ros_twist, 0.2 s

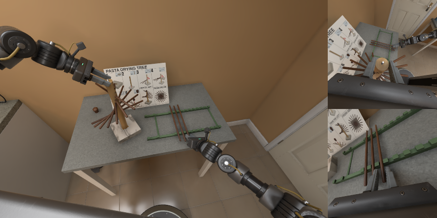R 567 -85 25, 70 42 -58, 31 -91 -29, 21. L 575 324 391, 27 -71 -65, -93 -35 0, 35. Base. Head 8 48. Camera 129 11 745, 66 9 -74, 14 -99 0

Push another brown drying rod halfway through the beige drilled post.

right_twist: {linear: {x: 0.000, y: 0.001, z: -0.006}, angular: {x: 0.00, y: 0.00, z: 0.00}}
right_gripper: {position: 0.021}
left_twist: {linear: {x: 0.000, y: 0.000, z: 0.000}, angular: {x: 0.00, y: 0.00, z: 0.00}}
left_gripper: {position: 0.000}
cmd_vel: {linear: {x: 0.000, y: 0.000}, angular: {z: 0.00}}
head: {pan: 0.00, tilt: 0.00}
